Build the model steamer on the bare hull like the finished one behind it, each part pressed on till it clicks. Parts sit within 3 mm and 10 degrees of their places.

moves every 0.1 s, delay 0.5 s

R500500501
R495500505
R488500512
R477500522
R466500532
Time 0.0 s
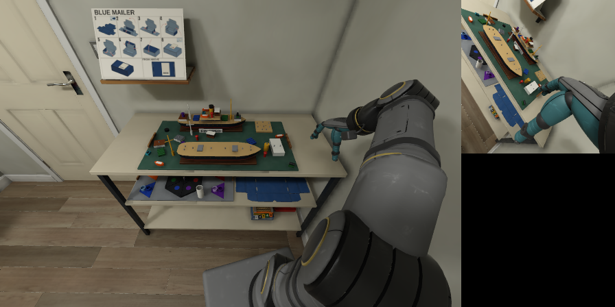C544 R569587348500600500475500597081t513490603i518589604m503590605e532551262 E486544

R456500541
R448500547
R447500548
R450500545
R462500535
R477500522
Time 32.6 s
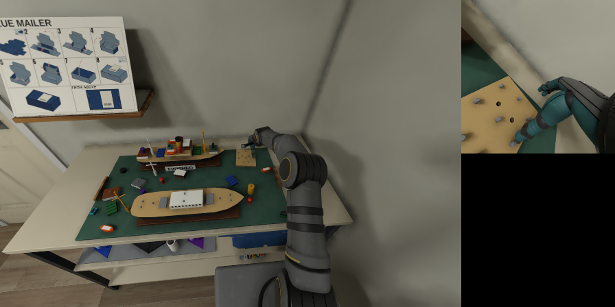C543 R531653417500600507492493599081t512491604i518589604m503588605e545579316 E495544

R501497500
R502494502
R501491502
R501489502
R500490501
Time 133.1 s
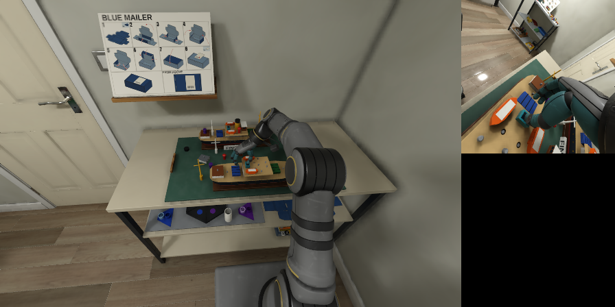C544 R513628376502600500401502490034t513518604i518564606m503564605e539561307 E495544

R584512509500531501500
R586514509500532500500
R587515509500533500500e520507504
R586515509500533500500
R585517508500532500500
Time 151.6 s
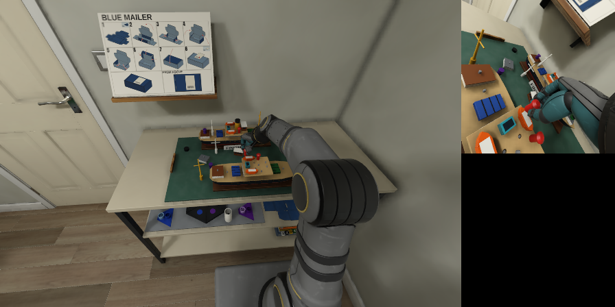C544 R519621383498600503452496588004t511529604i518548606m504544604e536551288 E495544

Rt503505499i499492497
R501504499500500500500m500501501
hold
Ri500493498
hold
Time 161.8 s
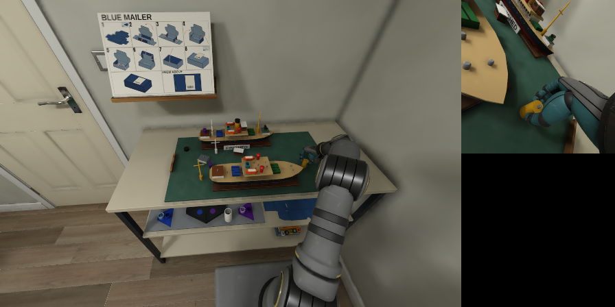C544 R589649396500600500467500594022t513520604i518554606m504556605e560573312 E495544

Rm500497499
Ri499492498
R500498500
R500489500
R498478499t501510497
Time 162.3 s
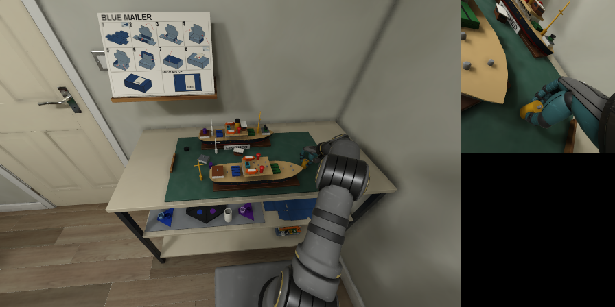C544 R589649396500600500467500594020t513521604i518553605m503555605e560573312 E495544

R490464497500497500500
R478454493500494500500
R461453488500488500500
R447457483500484500500
R436465480500481500500
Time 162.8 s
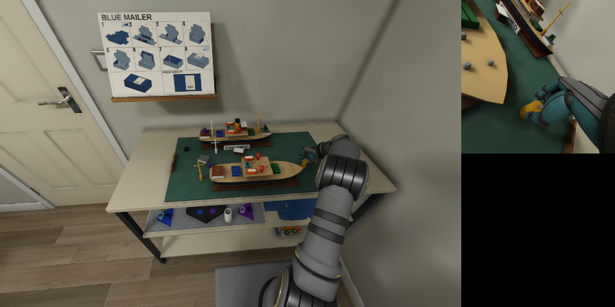C544 R589648396500600500467500594019t513522605i518553606m503555605e560572312 E495544

R430471478500479501500
R427476477500479501500
R427478477500478501500
R426479477500478500500
R427480477500478500500
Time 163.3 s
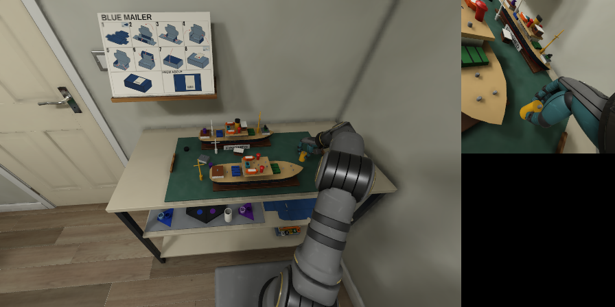C544 R580633393500600501458499591019t513522604i518553606m503555605e554564306 E495544

R432486478500480500500
R440493481500482501500
R457503486500487501500
R473510492500491501500
R488510496
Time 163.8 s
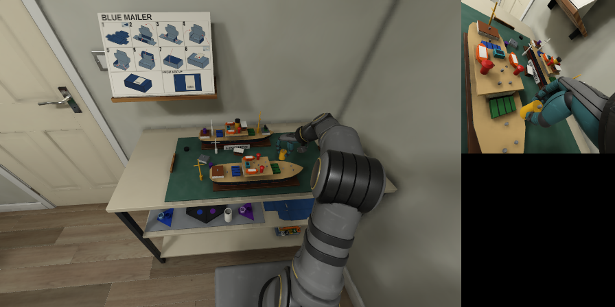C544 R552623385500600501434499576019t513522604i518553606m503555605e546555295 E495544

R495507499
hold
hold
hold
hold
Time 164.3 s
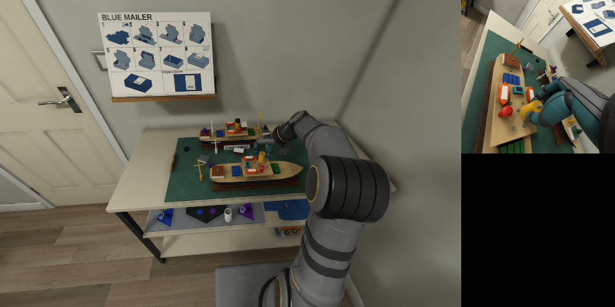C544 R531621378499600502420498559019t513522604i518553606m503555605e542552290 E495544

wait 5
R501501499499500501500
R501502498498500502500
R501503498
R501503499
R500504500
R500506500t500510498i499492497
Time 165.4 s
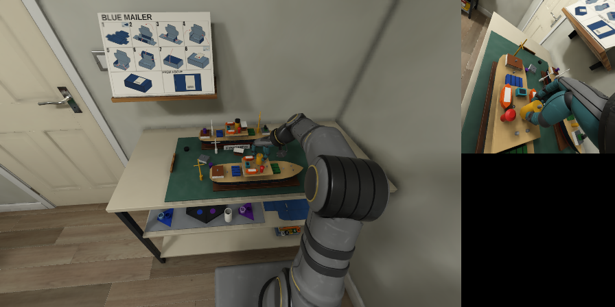C544 R529622377499600502418498558019t513522604i518553606m503555605e541552291 E495544

R500507501
R501507500
hold
hold
hold
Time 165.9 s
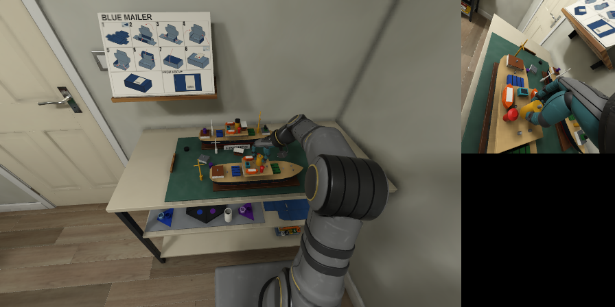C544 R529623377497600500419498558019t513522604i518553606m503555605e542552291 E495544

Rt501508498i500494498
Rt500503500i500498500m500499500
Rt500499500i500501500m500501500
Rt500499500i500501500
R500501501t500498500i500502500m500502500
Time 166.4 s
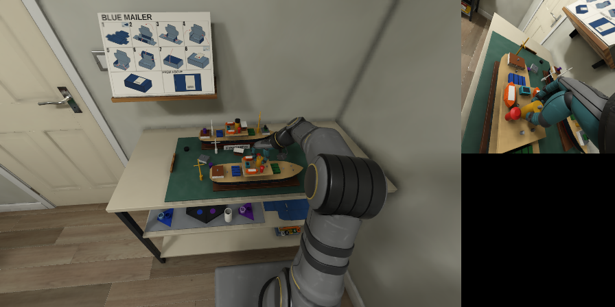C544 R529626377497600500419498558019t512521604i517552605m503554605e542553292 E495544

Rt500497500i500502500m500503500
Rt500495500i500507500m500506500
Rt501497500i500508500
Ri500506500
hold
R501497500
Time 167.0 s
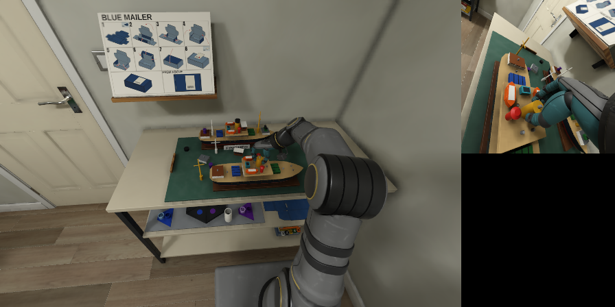C544 R529626377497600500419498558023t512520604i518555606m503556605e542553292 E495544

R501488500
R501478500
R500475500
R499477501
R494485505500500499500
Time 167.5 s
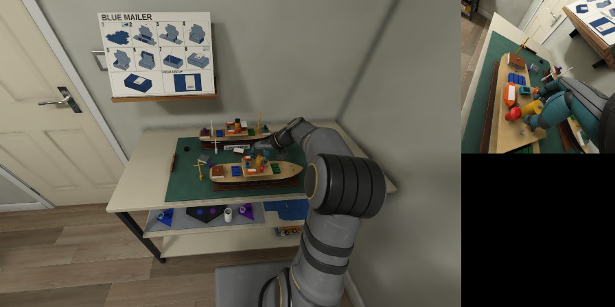C544 R529626377497600500419498558033t512516604i518563606m503562605e542553292 E495544

R489492510500500498500
R487498512500500497500
R489501511
R493504507
R497507503
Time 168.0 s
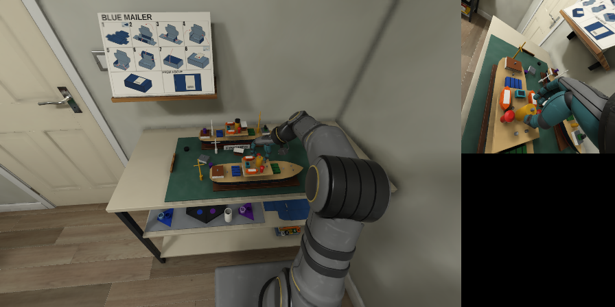C544 R529619377497600500419498558034t512516604i518563606m503562605e542552290 E495544

R499510501
R500512500
R500512500
R500515500m500501500
hold
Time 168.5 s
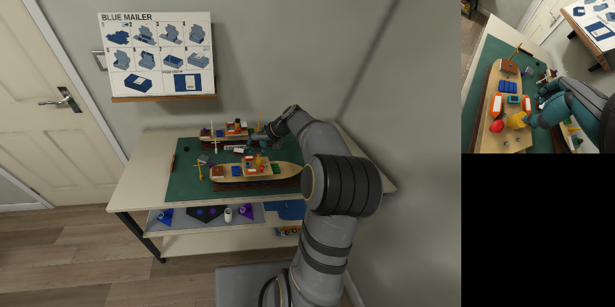C544 R526618380500600500419500558034t512516604i518563606m503562605e541553292 E495544

Rt501499501
hold
R500513502t502498501
Rt502498502
hold
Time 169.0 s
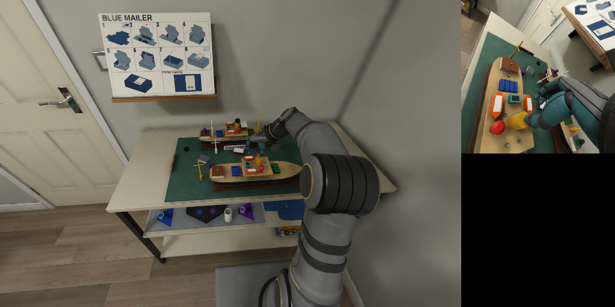C543 R525620381501600500419500558033t512517604i518563606m503562605e540553293 E495544

hold
hold
R501506500500500501500t502498501
R499499500500500500500
R493495499
R484494499
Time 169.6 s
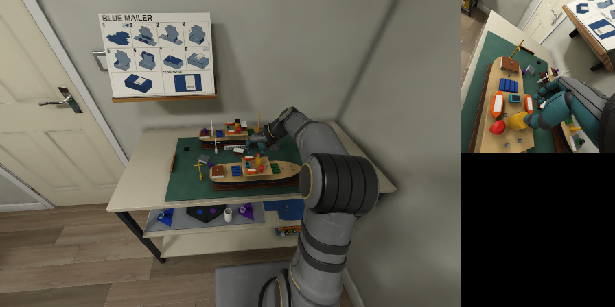C543 R525620381502600500419501558034t512516604i518563606m503563605e540553294 E495544

R475496498t502498501
R469500498t501500500
R475502498t499501499
Rt499502499
hold
hold
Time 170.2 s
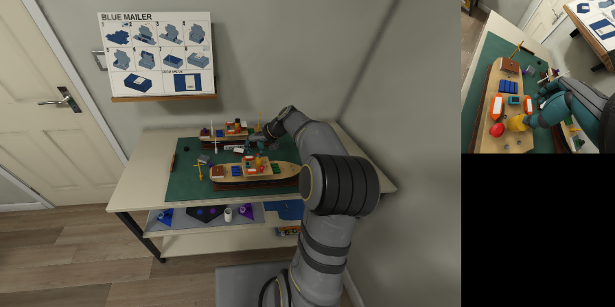C543 R522620379502600500418502558036t513514605i518563606m503563605e539553290 E495544

hold
hold
B502503500
B508512500
B516526499
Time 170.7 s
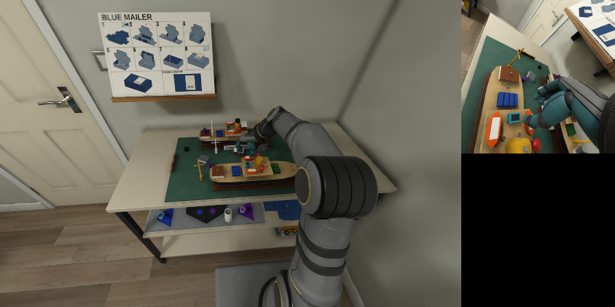C543 R514620378502600500418501558035t513516605i518563606m503563605e537553290 E495544

B524539499
B530547499
B533551499
B532552498
B529548498
B524539499
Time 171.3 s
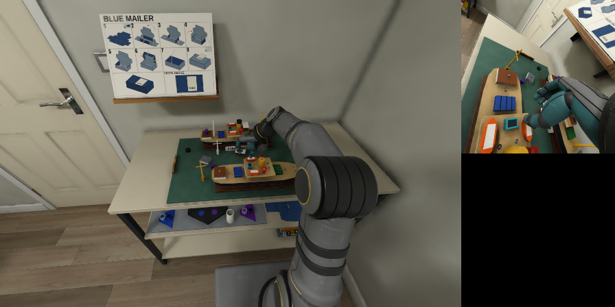C544 R513621377501600500419501558034t513516605i518563606m503563605e535554289 E495544

B517526500
B508512500
hold
hold
hold
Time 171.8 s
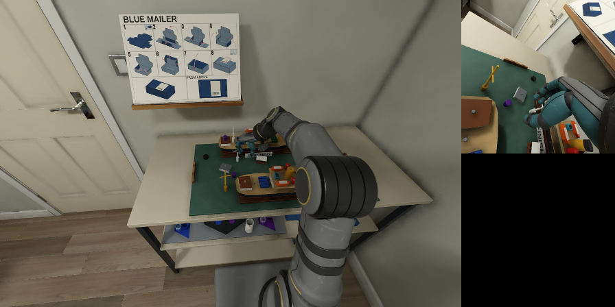C544 R514621378502600500419501558034t513516605i518563606m503563605e537554289 E495544

hold
hold
hold
R496505503500497500500t499498500i500502500m500502501
R490512507500494501500t499492500i500508500m500508501
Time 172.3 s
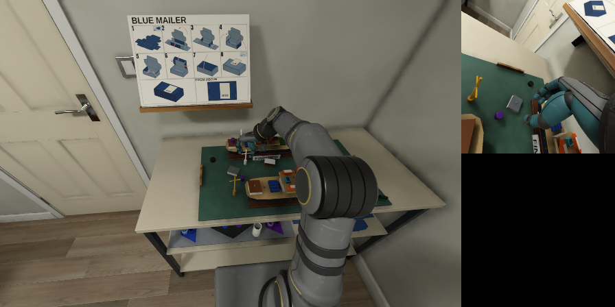C544 R517622374502600500419501559034t513516605i518563606m503563605e539555286 E495544

R482524512500489501500t500487500i500513500m500513500
R476534516500486501500t500483500i500516500m500516500
R473544518500484501500t500487500i500512500m501512500
R475550517500485501500
R480552513500488501500
R487548508500492501500
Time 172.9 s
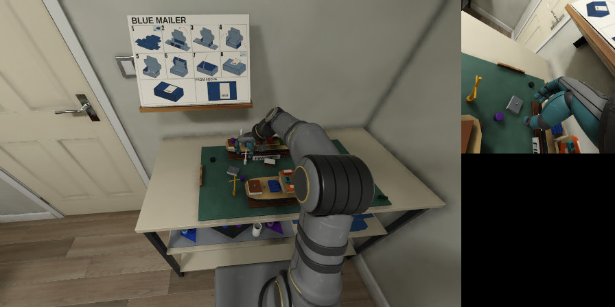C544 R515623375501600500417501556044t512511605i518568606m503568606e539555287 E495544

R493539504
R497529502
R499518501
R500509500
hold
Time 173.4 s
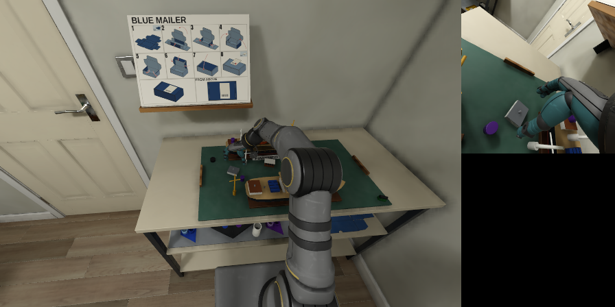C544 R506641381500600500408501539073t512496605i518583606m504582606e538564300 E495544

hold
hold
hold
hold
hold
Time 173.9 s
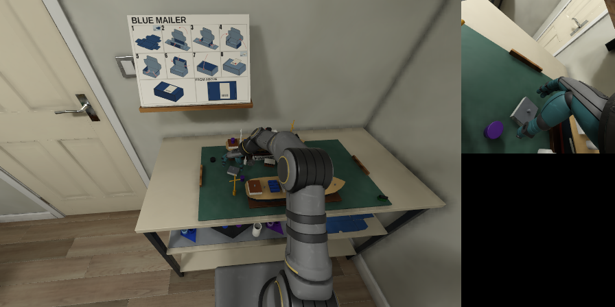C544 R504650382500600500407500537074t512496605i518583606m504582606e539569305 E495544

hold
R501503500t500504500i500497500m500496500
R502507500
R502512500t500504500m500496500
R501514500t500504500i500497500m500496500
R501514500t500504500m500496500
R501511500t500504500m500496500
R501507501t500504500i500498500m500495500
Rt500504500m500495500
Rt500504500i500498500m500495500
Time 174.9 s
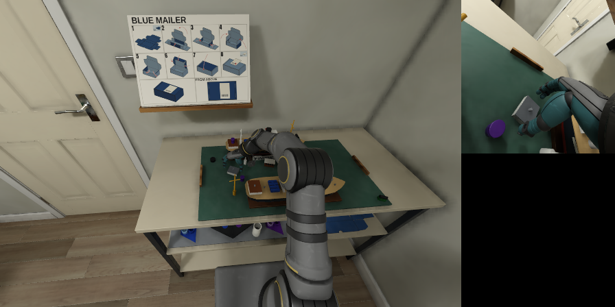C544 R505652382500600500407500537066t513500605i518579606m504578606e539569306 E495544

Rt500503500i500498500m500495500
Rt500503500i500498500m500494500
Rt500503500i500498500m499494500
Rt500499500i500498500m499499500
Ri500498499m500500499
